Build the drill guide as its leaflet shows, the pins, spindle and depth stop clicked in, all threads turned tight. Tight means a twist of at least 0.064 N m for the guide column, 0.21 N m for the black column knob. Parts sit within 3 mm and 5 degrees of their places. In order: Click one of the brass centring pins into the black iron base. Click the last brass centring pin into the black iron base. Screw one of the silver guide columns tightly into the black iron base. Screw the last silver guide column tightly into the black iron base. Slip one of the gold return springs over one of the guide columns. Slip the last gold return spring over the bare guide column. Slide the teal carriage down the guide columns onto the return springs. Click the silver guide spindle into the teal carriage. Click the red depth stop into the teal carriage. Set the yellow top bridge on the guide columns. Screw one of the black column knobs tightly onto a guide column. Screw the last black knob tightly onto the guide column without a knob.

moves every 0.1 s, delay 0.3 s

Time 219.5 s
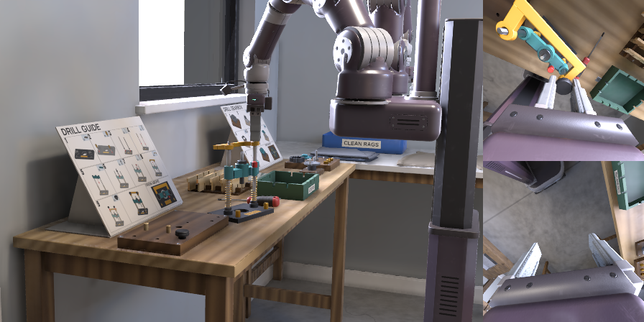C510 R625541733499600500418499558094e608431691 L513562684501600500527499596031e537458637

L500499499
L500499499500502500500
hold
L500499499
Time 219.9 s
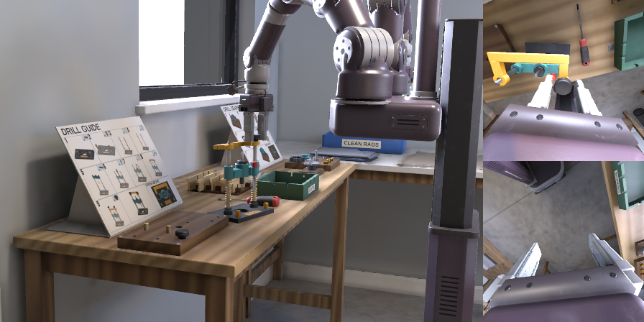C510 R625541733499600500418499558094e608431691 L513562684501600500573499568043e537459638

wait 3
L500499499500475500500
L500499499500450500500
L500499498501440500500
L500500498501440500500
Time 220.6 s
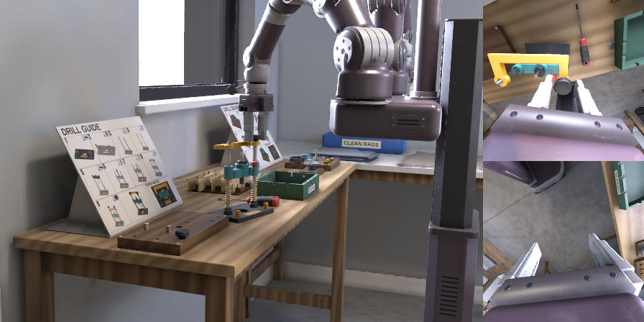C510 R625541733499600500418499558094e608431691 L513562684501600500571499571043e537459638

L500499499500440500500
L500499499500439500500
L500499499500439500500
L500499499500439500500
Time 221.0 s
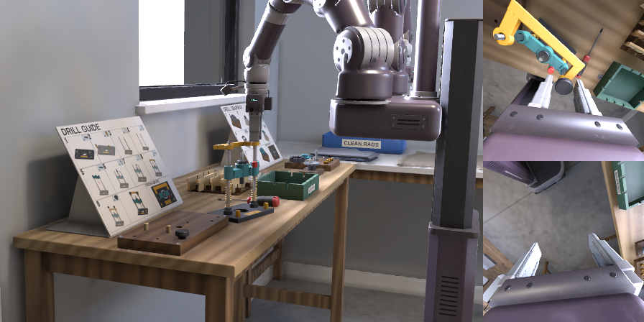C510 R625541733499600500418499558094e608431691 L513562684501600501492499600043e537458637

L500499499500440500500
L500500498501440500500
L500500498501439500500
L500499499500439500500
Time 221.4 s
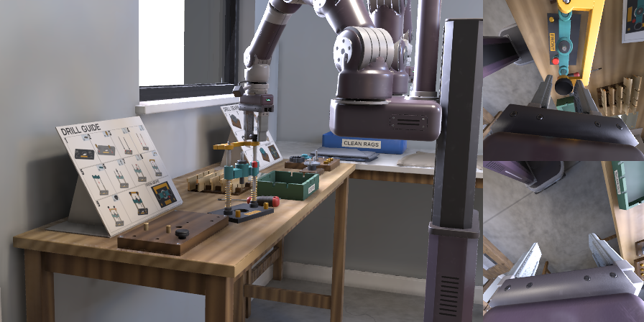C510 R625541733499600500418499558094e608431691 L513562684500600500417500556043e537458637

L500499499500439500500
L500499499500440500500
L500499499501439500500
L500499499501439500500
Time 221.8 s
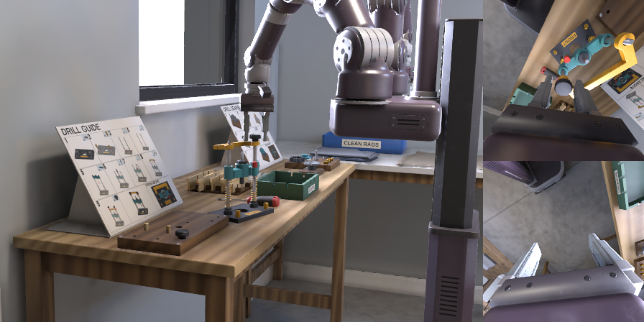C510 R625541733499600500418499558094e608431691 L513562684499600500404499471043e537458638

L500499498501439500500
L500500498501440500500
L501500499501440500500
L501499499500439500500
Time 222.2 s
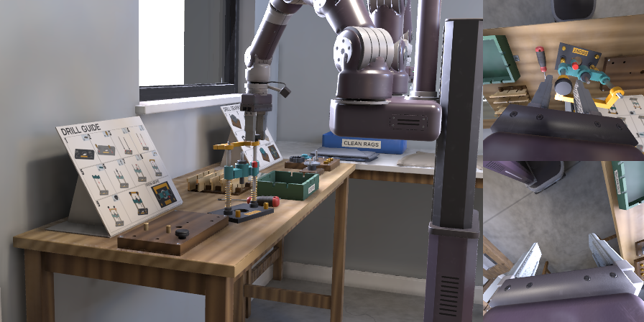C510 R625541733499600500418499558094e608431691 L513562684499600499463499407043e537458638

L500499499500439500500
L500499499501439500500
L500499498501440500500
L500499498501439500500
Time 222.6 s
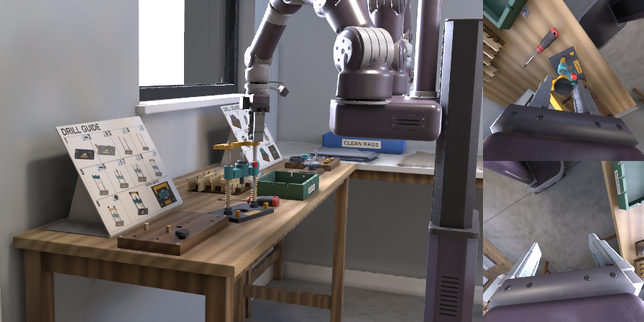C510 R625541733499600500418499558094e608431691 L513562684500600499549499413043e537459638

L500500499501439500500
L501500499500443500460
L501499499500465500460
L500499499500487500462
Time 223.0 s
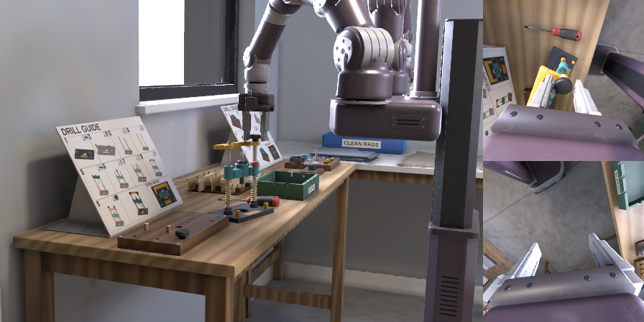C510 R625541733499600500418499558094e608431691 L513562684501600499599499483043e537459637

hold
L500499499500504500500
L500499499500525500500
L500499499500547500500
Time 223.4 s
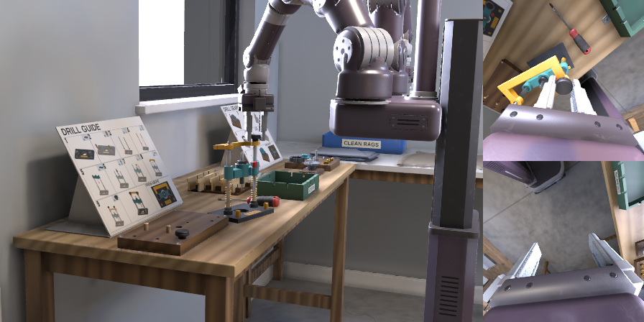C510 R624541733499600500418499558094e608431691 L513562684501600499597499526031e537459638

L500499499500559500500
L501499499500560500500
L501499499500561500500
L501499499500561500500
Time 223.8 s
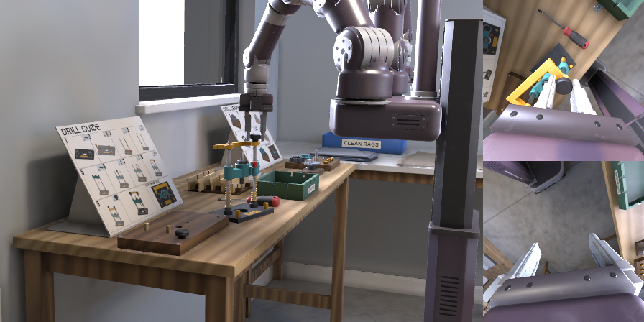C510 R624541733499600500418499558094e608431691 L513562684501600499598499481031e537459638

L501499499500561500500
L501499499500561500500
L501499498500560500500
L501499498499560500500
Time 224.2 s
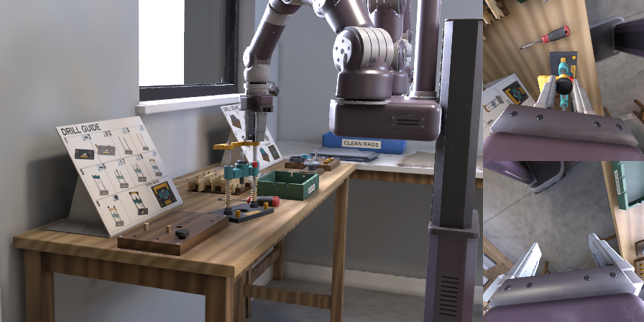C510 R624541733499600500418499558094e608431691 L513563684500600499546499411031e537459638

L501499498499561500500
L501499498500561501500
L501499498499561501500
L501499497499561500500
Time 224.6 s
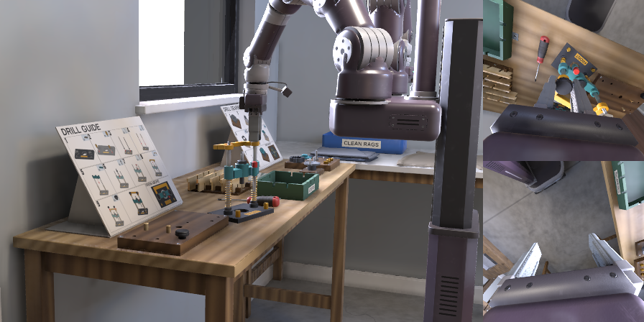C510 R624541733499600500418499558094e608431691 L513563684500600500460500408031e537459638

L501499497499561500500
L501499497499561501500
L501499497499560501500
L500499497499560501500
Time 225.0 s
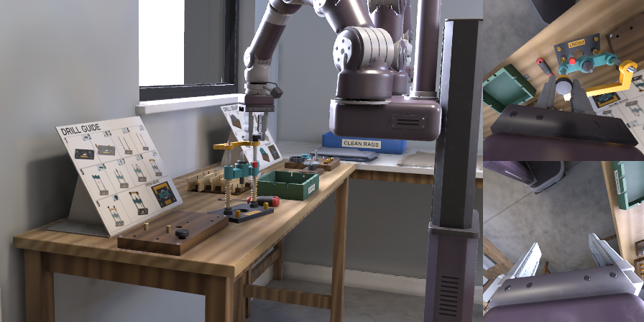C510 R624541733499600500418499558094e608431691 L513563684500600501404500474031e537459637

L500499497499561501500
L500499497500561501500
L500499498500561501500
L500499498500561501500
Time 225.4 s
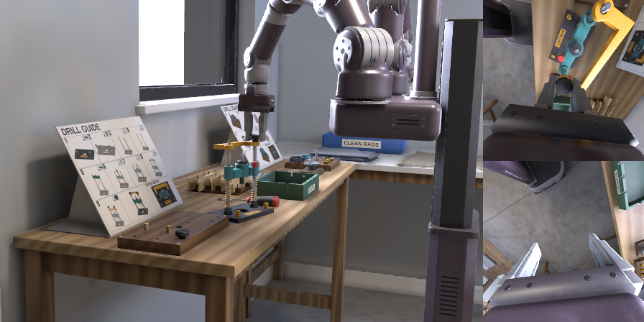C510 R625541733499600500418499558094e608431690 L513563684500600501419500558031e537459637

L500499498500561500500
L500499498500561500500
L500499498500560500500
L500499498500557500511
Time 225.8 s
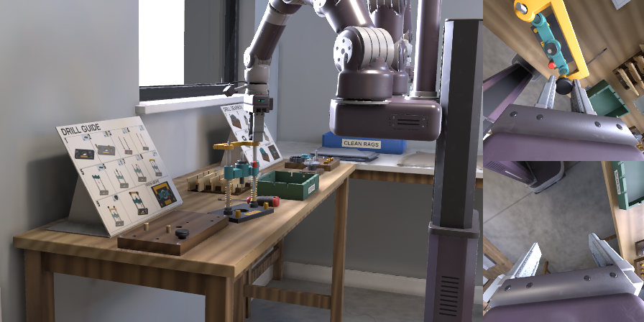C510 R625541733499600500418499558094e608431690 L513563684501600501495499600031e537459637

L500499499500536500500
L500499499500514501500
hold
hold
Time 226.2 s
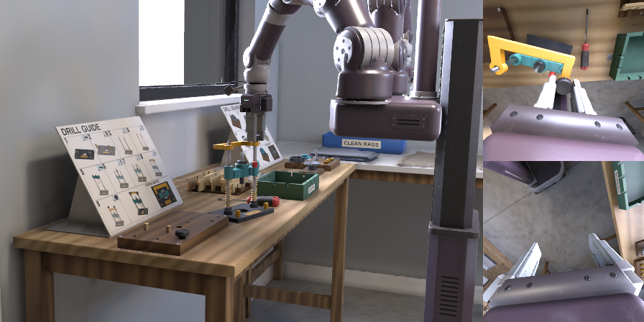C510 R624541733499600500418499558094e608431690 L513563684501600500570499572042e537459637

hold
L500499499500476500500
L500499499500453500500
L500499499501443500500
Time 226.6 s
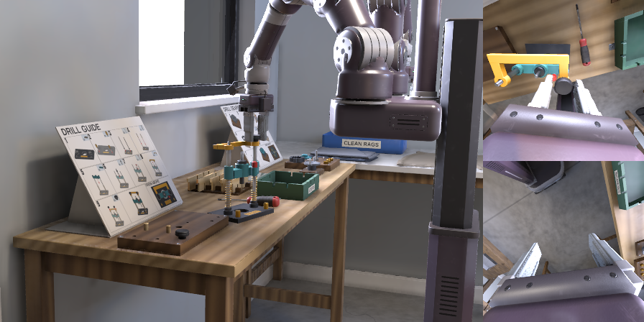C510 R625541733499600500418499558094e608431691 L513563684500600500574500568042e537459637

L500499499501443500500
L500499499501443500500
L500500499500443500500
L500500499500443499500
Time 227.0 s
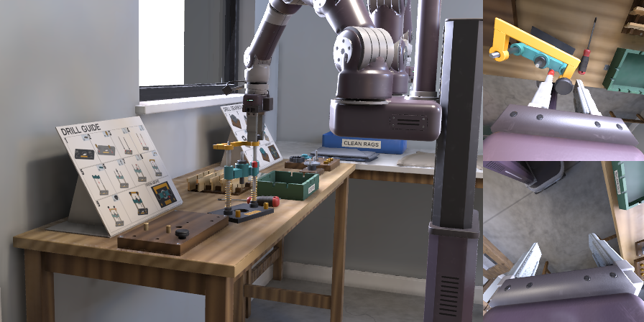C510 R625541733499600500418499558094e608431691 L513563684500600501518499598042e537459637

L500499499501442500500
L500499499501443500500
L501499498500443500500
L500499498500442500500
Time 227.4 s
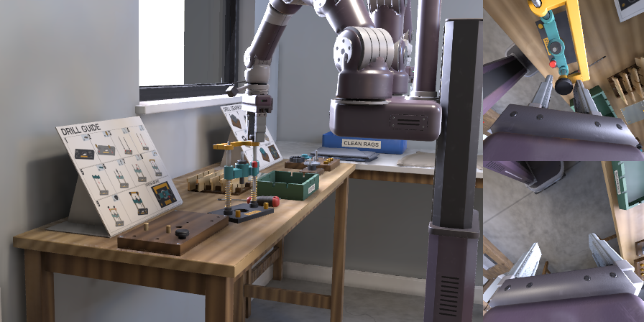C510 R625541733499600500418499558094e608431691 L513563684500600501438500579042e537459637

L500499499501443500500
L500499499501443500500
L500499499500443500500
L500500499500443499500
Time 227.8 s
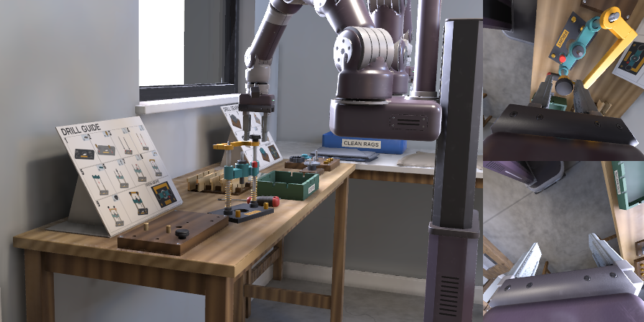C510 R625541733499600500418499558094e608431691 L513563684499600500400499507042e537459637

L500500499501443500500
L500499498501443500500
L500499498501443500500
L500499499501443500500
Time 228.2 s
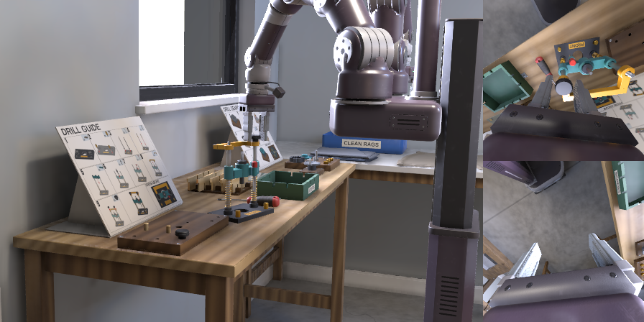C510 R625541733499600500418499558094e608431691 L513563684500600499429499430042e537459638

L500499499501442500500
L501499499500443500500
L500499499500443500500
L500500499501443500500
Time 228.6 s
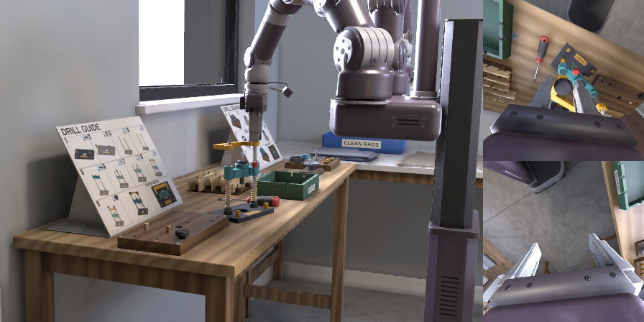C510 R625541733499600500418499558094e608431691 L513563684499600499504500400042e537459638

L500500498501443500500
L501499498501443500500
L501499499500446500481
L500499499500466500500
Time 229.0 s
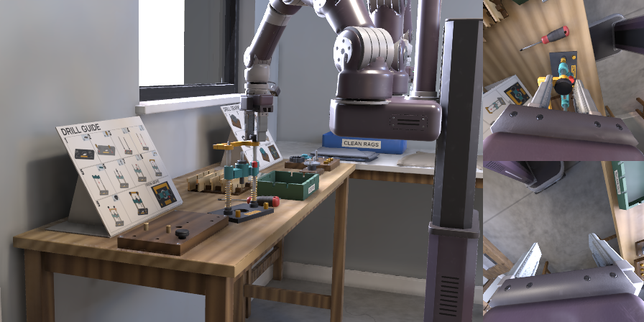C510 R625541733499600500418499558094e608431691 L513563684500600499577499437042e537459638

L500499499500488500500
hold
L501499498500504500500
L500499498500523500500
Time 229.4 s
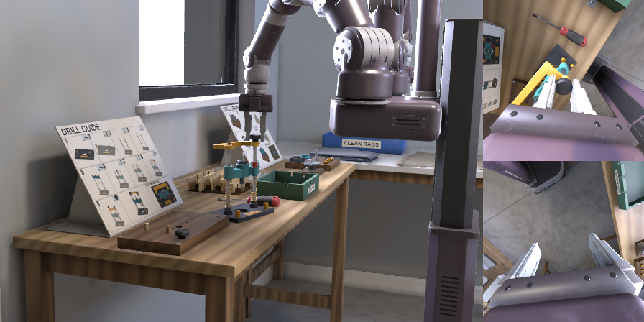C510 R624541733499600500418499558094e608431691 L513563684501600499600499493031e537459638

L500499498500544500500
L501499499500555500500
L501499499500557500500
L500499498500558500500
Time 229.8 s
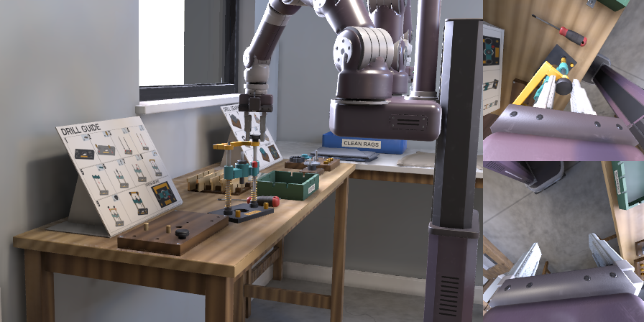C510 R624541733499600500418499558094e608431691 L513563684501600499596499471031e537459638

L500499498500558500500
L500499499500557500500
L500499499500557500500
L500499498500557500500
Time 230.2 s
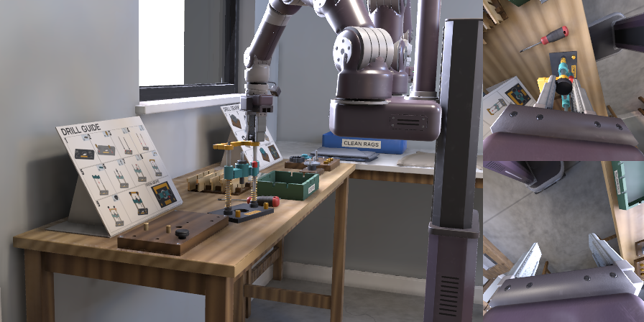C510 R624541733499600500418499558094e608431691 L513563684500600500542500409031e537459638

L500499498499557501500
L500499499499557501500
L500499498499558500500
L500499498499558500500
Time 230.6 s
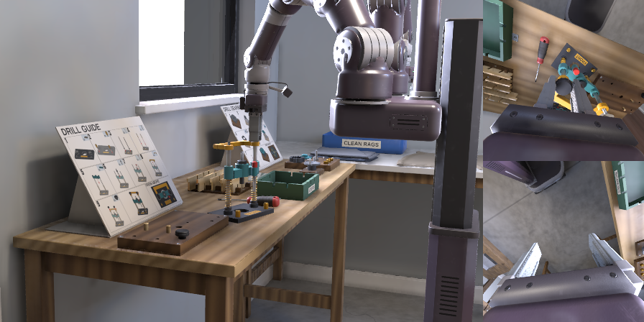C510 R624541733499600500418499558094e608431691 L513563684500600500461500408031e537459637

L501499499499557501500
L501499499500557501500
L500499498500558501500
L500499498500558501500
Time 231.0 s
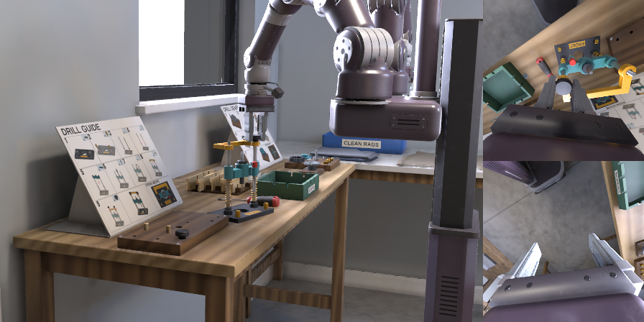C510 R625541733499600500418499558094e608431691 L513563684500600500405500468031e537459637

L500499499499558501500
L500499499499558501500
L501499499500558500500
L501499499500558500500
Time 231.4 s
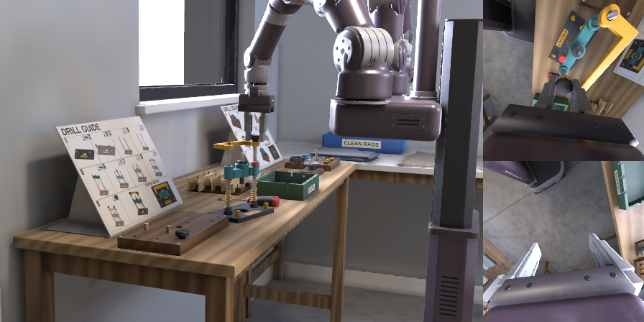C510 R625541733499600500418499558094e608431691 L513563684500600501413500549031e537459637

L501500499500558500500
L501500499500558500490
L500499498500559500500
L500499498500559500500
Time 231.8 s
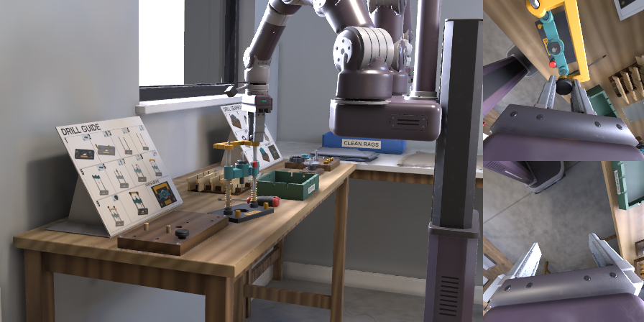C510 R624541733499600500418499558094e608431691 L513563684500600500478500598031e537459637

L500499499500555500500
L500500499500540500500
L500500499500523500500
hold
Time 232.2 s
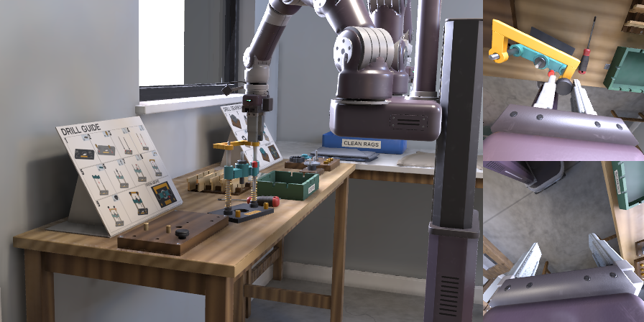C510 R625541733499600500418499558094e608431691 L513563684501600500557500582032e537459638

hold
hold
L501499498500501500515
hold
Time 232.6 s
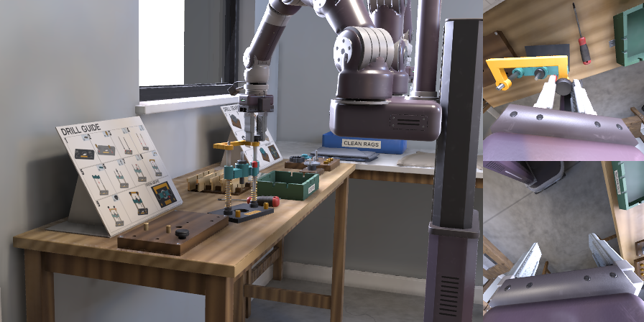C510 R625541733499600500418499558094e608431691 L513563684501600500578500563031e537459638

L500499499
hold
L500496499
L500489498501499500500
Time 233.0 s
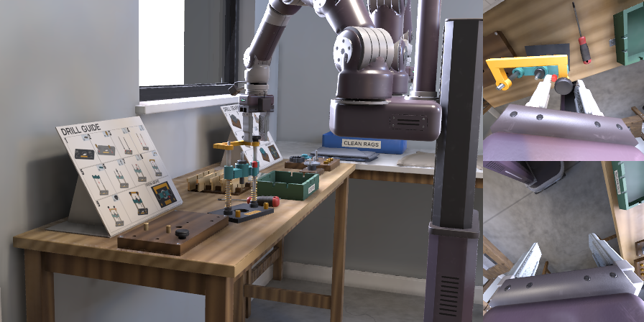C510 R625541733499600500418499558094e608431691 L513563684501600499578500562046e537459638

L498483495501492500500
L495479489500481500500
L493482482500470500500
L490489477500459500500
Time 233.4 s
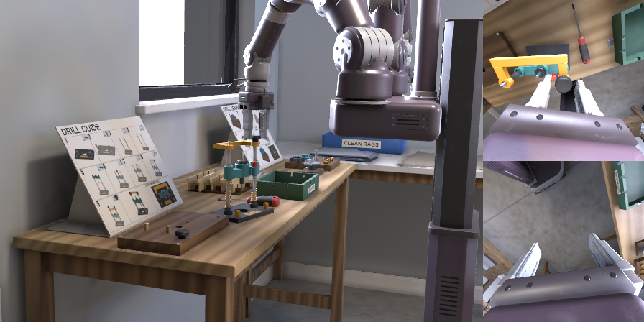C510 R625541733499600500418499558094e608431691 L513559683501600500576499566046e537457636

Re500501501 L489495474500452500500e494487488
L489497473499451500500
L488498474499451500500
L488500474500451500500
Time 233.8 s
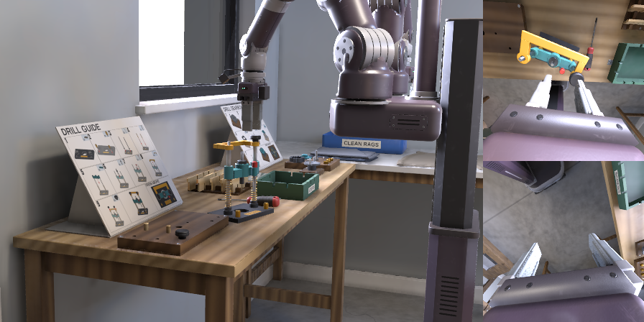C510 R625541733499600500418499558094e608431690 L509554675500600501529499596046e536450630

L488499474500451500500
L489499473500450500500
L488499475500450500500
L486499477500450500500
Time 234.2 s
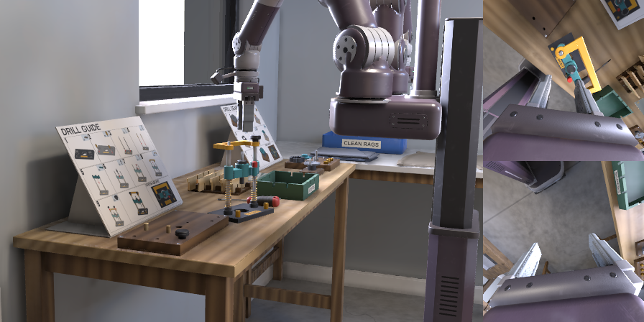C510 R625541733499600500418499558094e608431691 L504554664500600501459500591046e534447624

L483500478499450500500
L482502480499450500500
L481505480500449500500
L481510479500449500500
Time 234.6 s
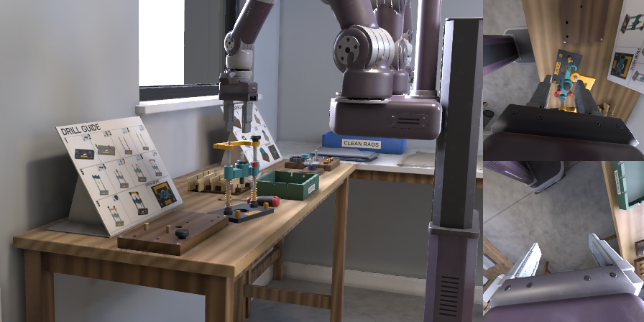C510 R625541733499600500418499558094e608431691 L498554654500600500408500539046e531445619

L482514478500449500500
L483516477500450501500
L482516477500450501504
L483517476500449500500
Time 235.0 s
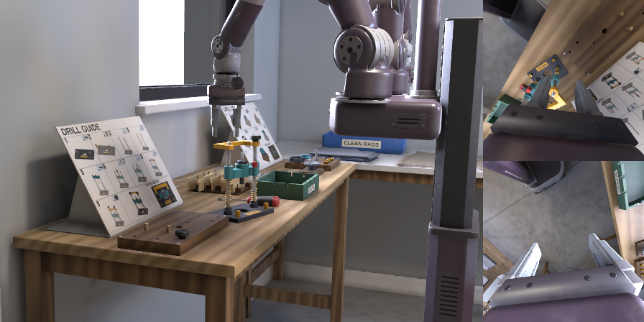C510 R625541733499600500418499558094e608431691 L491558646501600500406501465046e525448616

L484518475500449500500
L484518473500448501500
L484517473500448501500
L486517473500449500500
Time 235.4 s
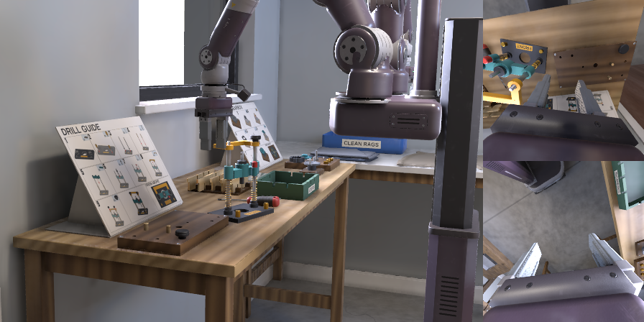C510 R624541733499600500418499558094e608431691 L483565636501600500455500411050e518453612

L487518472500449501500
L487518471500449501500
L488517472500449501500
L489517471500449500500
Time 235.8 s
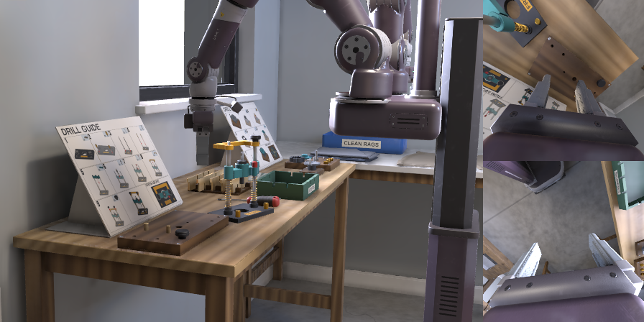C510 R624541733499600500418499558094e608431691 L477573624501600500529500404050e512458607

L490518471500449501500
L491518471500448501500
L493518470500448501500
L494517470500449501500
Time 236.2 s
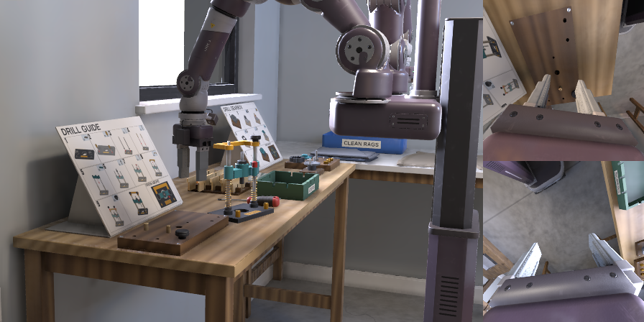C510 R624541733499600500418499558094e608431691 L472581612500600500587500450050e506464601

L497517471500449500500
L499516471500449500500
L500516472500450501500
L502517473500451501500
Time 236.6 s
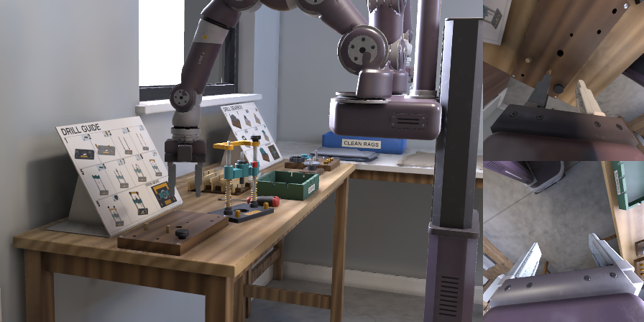C510 R624541733499600500418499558094e608431691 L470589600501600500597499524050e501470593

L502516477500458500500
L502516482499469500500
L501514489499481500500
L501511496
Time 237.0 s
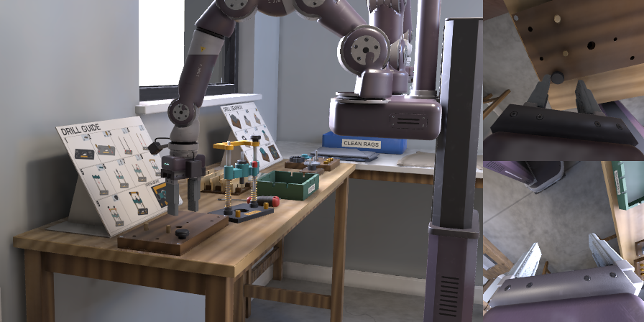C510 R624541733499600500418499558094e608431691 L470596589500600501559499581050e499475586

L500505499500498501500
L501501500
hold
hold
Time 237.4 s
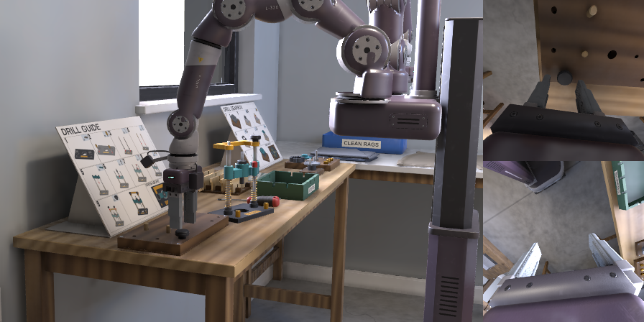C510 R624541733499600500418499558094e608431691 L470601586500600500544500590050e497479584

hold
hold
hold
L500500500
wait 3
Re498504496 L501503500
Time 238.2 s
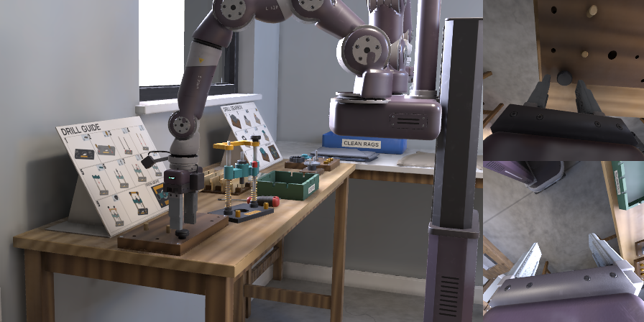C510 R624541733499600500418499558094e608431691 L470601586500600500544500590050e497479584

L500507501
L500512501500501500500
L499514501
L501512500
L500506500
